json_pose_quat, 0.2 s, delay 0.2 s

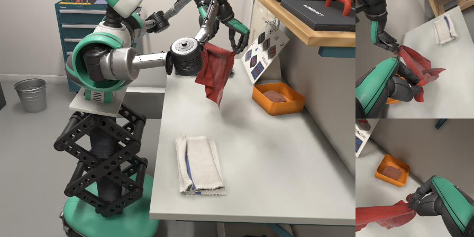R 548 49 1113, -2 0 -100, 100 8 -2, 0, tips 15 41 125, 22 52 126, 7 51 126, -13 47 122, -28 49 110. L 429 201 1114, 0 0 -100, -46 89 0, 1, tips 14 -36 124, 22 -52 126, 5 -51 127, -13 -47 122, -28 -49 109. Base. Camera 325 -1205 1520, -1 86 -51, 100 2 2
{"right": {"position": [0.548, 0.049, 1.113], "rotation": [0.007, -0.677, -0.736, 0.004], "gripper": 0.000, "thumb": [0.015, 0.041, 0.125], "index": [0.022, 0.052, 0.126], "middle": [0.007, 0.051, 0.126], "ring": [-0.013, 0.047, 0.122], "little": [-0.028, 0.049, 0.110]}, "left": {"position": [0.429, 0.201, 1.114], "rotation": [0.000, 0.236, -0.972, 0.002], "gripper": 0.001, "thumb": [0.014, -0.036, 0.124], "index": [0.022, -0.052, 0.126], "middle": [0.005, -0.051, 0.127], "ring": [-0.013, -0.047, 0.122], "little": [-0.028, -0.049, 0.109]}, "base": [0.000, 0.000, 0.000]}

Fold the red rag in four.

{"right": {"position": [0.550, 0.048, 1.112], "rotation": [0.007, -0.678, -0.735, 0.004], "thumb": [0.022, 0.086, 0.098], "index": [0.019, 0.026, 0.113], "middle": [0.005, 0.038, 0.118], "little": [-0.027, 0.049, 0.110]}, "left": {"position": [0.429, 0.202, 1.112], "rotation": [0.001, 0.236, -0.972, 0.000], "gripper": 0.000, "thumb": [0.021, -0.079, 0.100], "index": [0.018, -0.024, 0.111], "middle": [0.005, -0.035, 0.118], "little": [-0.027, -0.049, 0.109]}, "base": [-0.009, 0.000, 0.000]}
